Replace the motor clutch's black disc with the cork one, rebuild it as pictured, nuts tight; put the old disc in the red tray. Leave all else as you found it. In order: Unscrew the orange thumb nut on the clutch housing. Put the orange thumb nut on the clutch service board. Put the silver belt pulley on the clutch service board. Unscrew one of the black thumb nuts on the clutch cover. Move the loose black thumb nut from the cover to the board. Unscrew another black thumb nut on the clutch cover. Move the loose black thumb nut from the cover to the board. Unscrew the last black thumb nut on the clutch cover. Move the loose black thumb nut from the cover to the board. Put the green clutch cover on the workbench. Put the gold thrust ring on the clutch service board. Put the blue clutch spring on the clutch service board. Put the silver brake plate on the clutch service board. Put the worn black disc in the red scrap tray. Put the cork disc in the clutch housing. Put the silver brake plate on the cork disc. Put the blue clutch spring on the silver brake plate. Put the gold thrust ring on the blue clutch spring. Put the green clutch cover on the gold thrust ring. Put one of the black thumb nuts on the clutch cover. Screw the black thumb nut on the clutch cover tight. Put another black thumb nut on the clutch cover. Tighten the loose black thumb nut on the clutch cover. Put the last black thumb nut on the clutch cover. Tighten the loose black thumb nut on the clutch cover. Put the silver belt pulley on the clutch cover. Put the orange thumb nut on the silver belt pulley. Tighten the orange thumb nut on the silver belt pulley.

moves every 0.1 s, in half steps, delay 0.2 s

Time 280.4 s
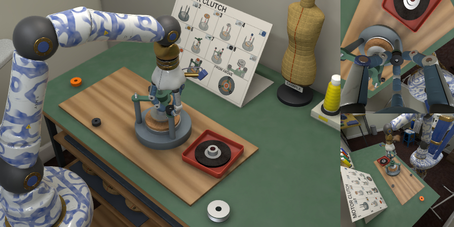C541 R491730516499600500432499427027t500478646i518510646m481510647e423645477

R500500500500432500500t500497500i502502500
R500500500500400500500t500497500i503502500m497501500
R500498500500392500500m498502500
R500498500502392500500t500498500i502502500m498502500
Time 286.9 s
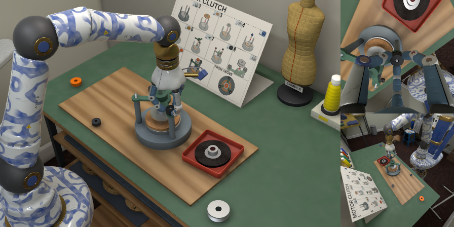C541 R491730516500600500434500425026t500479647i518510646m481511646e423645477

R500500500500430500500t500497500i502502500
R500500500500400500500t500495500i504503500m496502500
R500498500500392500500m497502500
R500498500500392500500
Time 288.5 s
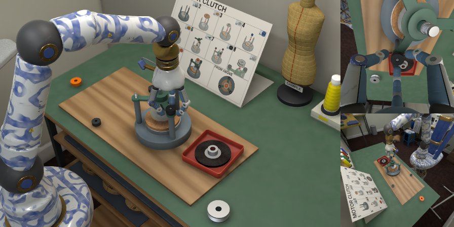C541 R491730516500600500575500566038t500473647i523513646m477513646e427644472

R500500500500392500500
R500500500500392500500
R500500500500392500500
R500500500500392500500
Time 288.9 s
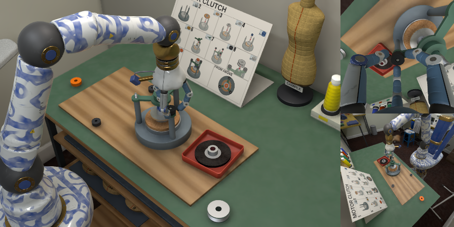C541 R491730516500600500513500599038t500473647i523513646m477513646e428644470

R500500500500392500500
R500498500500392500500
R500498500500392500500
R500500500500392500500
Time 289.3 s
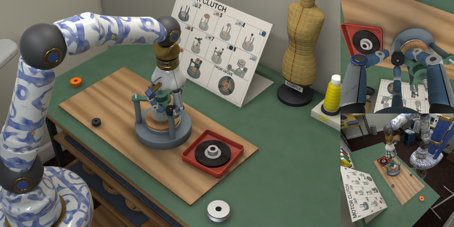C541 R491730516500600500428500569038t500473647i523513646m477513646e429645469

R500500500500394500500
R500500500500392500500t500506499i497498500m504498500e509502485
R500500500502392500500
R500500498502418500500t500506500i497498501m504498500
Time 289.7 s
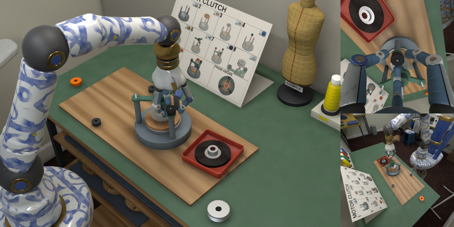C541 R491730516500600499400500493034t500475647i522512646m478512646e431645466

R498500500500462500500t500504500i497498500m504498500
Rt500504500i496498500m504498500
Rt500499500i495498500m500501500
R500500500500500500500t500499500i496498500
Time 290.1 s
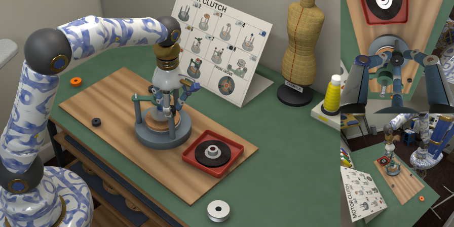C541 R491730516499600500406499466027t500479647i519510646m481511647e432645465

Rt500503499i498499499m504498499
Rt500508497i494497496m509495496
Rt500509497i492496496m511494496
Ri492495496
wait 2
R500500500500544500500i491495496
R500500500500588498500m510494495
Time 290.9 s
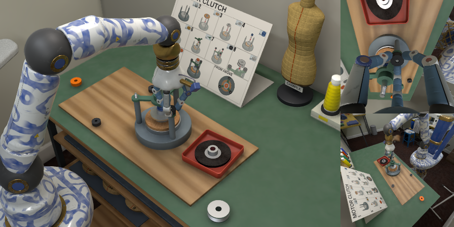C541 R491731516499600500404499471024t500480647i517509646m482511647e432645465

R500500500500600498500t500508496i490495495m510493495
R500500500500602500500t500509496i488494494m511492494
R500500500500602502500t500510496i487494494m512491494
R500500500500602500500t500511495i486494493m513491493
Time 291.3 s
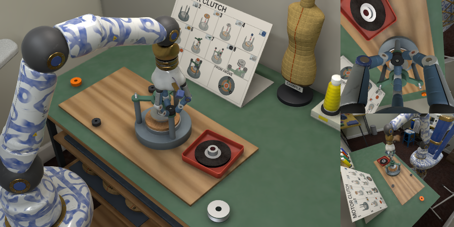C541 R491731516500600500407500537024t500481646i517509646m483511646e430645467

R500500500500604500500
R500500500500602500500
R502500500500602500500
R502500500500600500500
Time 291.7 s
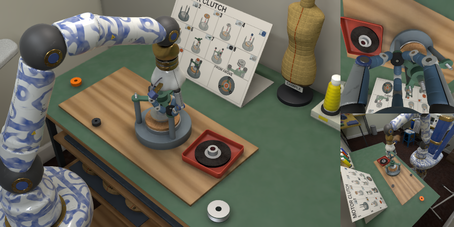C541 R491731516500600500470500595023t500481646i517509646m483511646e429644469

R502500500500584500500
R502500500500566500500
R502500500500560500500
R502500500500558500500i487494494
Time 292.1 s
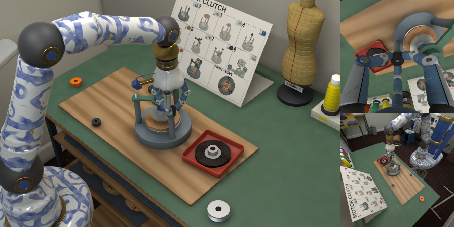C541 R491731516500600500529500596023t500481646i517509646m483511646e428644470

R502500500500558500500
R502500500500558500500
R502500498500556500500i486495494
R502500498500556500500
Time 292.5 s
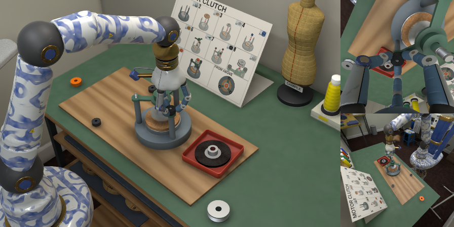C541 R491731516500600500564500577023t500481646i518509646m483511646e427644471

R502500500500558500500
R502500500500558500500
R502500498500558500500
R502500498500558500500
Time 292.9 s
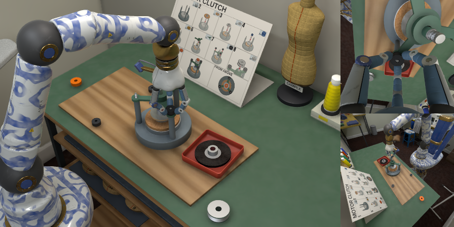C541 R491731516500600500591500542023t500481646i517509646m483511646e427644472

R502500498500558500500
R502500498500558500500
R502500498500558500500
R500500498500558500500
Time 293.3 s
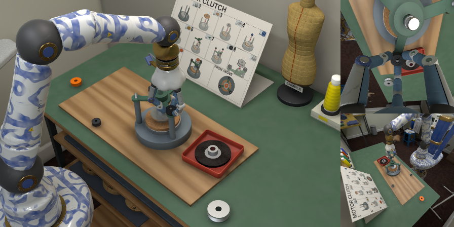C541 R491731516500600500600500493023t500481646i517509646m483511646e426644473

R500500498500558500500
R502500498500558500500
R502500498500558500500t501509496i487496495m510491495
R500500498498558500500t501511496i486496494m511491494
